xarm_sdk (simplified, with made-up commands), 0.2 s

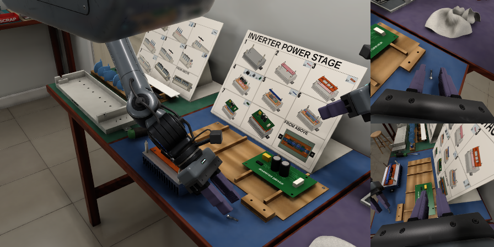R 462 -166 207, 12 76 -64, 99 -16 0, 22. L 210 -85 45, 18 -75 -64, -97 -23 0, 32. Base. Camera -281 -431 601, 62 60 -51, 70 -72 -1
right.set_servo_cartesian([461.9, -166.1, 207.1, -179.7, -50.1, 80.8])
right.set_gripper_position(195)
left.set_servo_cartesian([209.7, -84.5, 45.2, -179.9, -50.1, -76.6])
left.set_gripper_position(293)
base.move(0.0, 0.0, 0.0)

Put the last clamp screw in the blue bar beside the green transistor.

right.set_servo_cartesian([462.0, -166.2, 207.2, -179.7, -50.0, 80.8])
left.set_servo_cartesian([208.7, -85.3, 40.2, -179.9, -50.1, -75.1])
base.move(0.0, 0.1, 0.0)
